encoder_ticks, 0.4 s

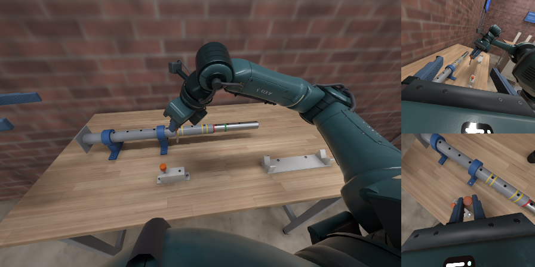R joints 88 37 -68 122 -104 84 44, 435 -43 194, 42 36 -83, 65 -76 0, 19. L joints 36 45 7 96 -53 88 -44, 442 262 294, 14 -99 -7, -99 -14 1, 110. Torso joints 355. Base. Camera 110 -24 432, 73 -22 -65, -28 -96 0
3048,2465,1275,3433,867,3006,2543,19,2454,2561,2130,3144,1446,3047,1551,110,355,0,0,2048

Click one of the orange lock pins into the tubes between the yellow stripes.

3067,2411,1231,3270,774,3027,2627,0,2457,2562,2129,3144,1447,3047,1553,110,354,0,0,2048
